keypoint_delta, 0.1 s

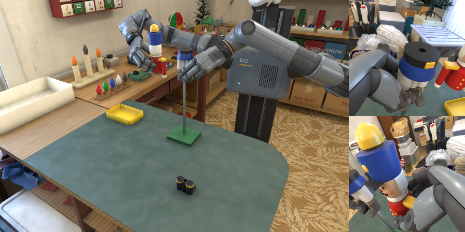R -75 310 905, 75 58 -33, -40 1 -91, 42, tips 18 18 123, 26 77 125, 6 76 125, -14 43 56. L 40 325 841, -61 70 36, 51 1 86, 14, tips 17 -33 123, 25 -63 125, 6 -64 124, -14 -43 57. Camera 604, -1 51 86, 100 1 0

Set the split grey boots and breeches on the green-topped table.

R500499501495501486507500513t502514497i500494499m500493498r500500500 L500457499493500488507500512t501491497i499508497m500503499r500500500
